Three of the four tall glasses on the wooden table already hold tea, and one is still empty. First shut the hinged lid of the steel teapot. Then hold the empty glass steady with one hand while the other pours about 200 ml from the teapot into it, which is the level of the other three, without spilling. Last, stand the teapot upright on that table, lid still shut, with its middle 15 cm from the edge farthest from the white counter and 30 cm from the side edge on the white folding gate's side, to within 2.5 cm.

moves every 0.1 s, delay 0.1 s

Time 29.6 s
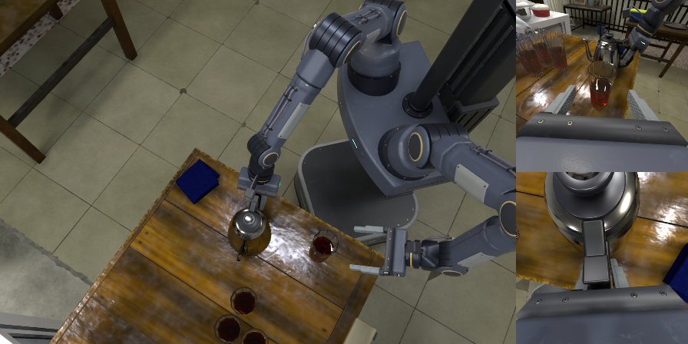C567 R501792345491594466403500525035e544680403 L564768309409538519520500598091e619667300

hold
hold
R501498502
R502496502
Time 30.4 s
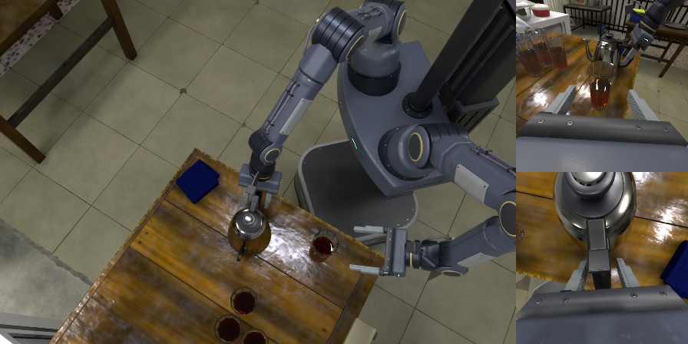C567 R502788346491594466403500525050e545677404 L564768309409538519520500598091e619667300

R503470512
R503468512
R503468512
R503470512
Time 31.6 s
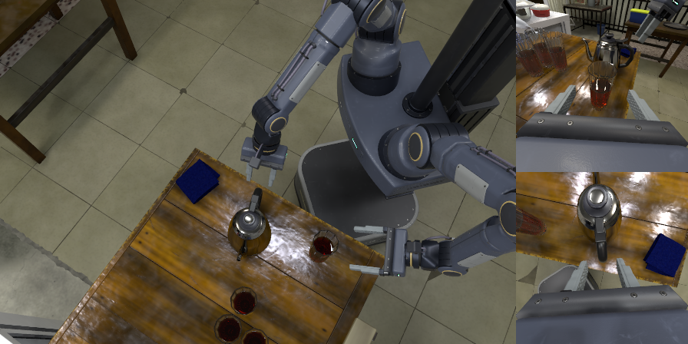C567 R504766354491594466403500525050e554661415 L564768309409538519520500598091e619667300

hold
hold
hold
hold
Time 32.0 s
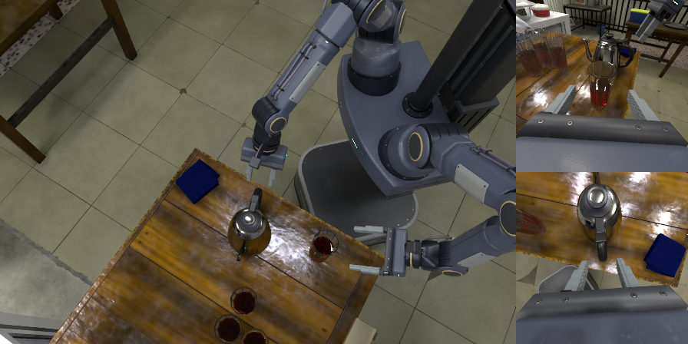C567 R504766354491594466403500525050e554661415 L564768309409538519520500598091e619667300

hold
hold
hold
hold
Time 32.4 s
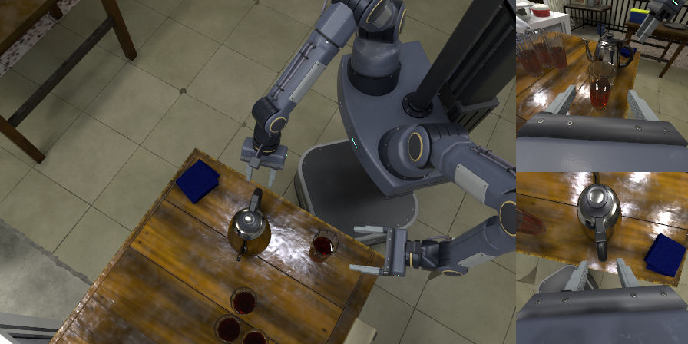C567 R504766354491594466403500525050e554661415 L564768309409538519520500598091e619667300

hold
hold
hold
hold
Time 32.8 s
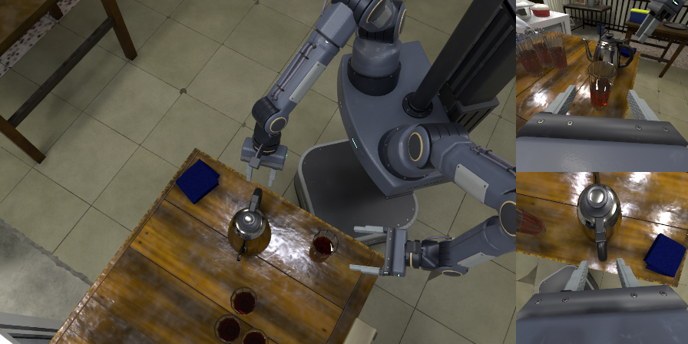C567 R504766354491594466403500525050e554661415 L564768309409538519520500598091e619667300

done
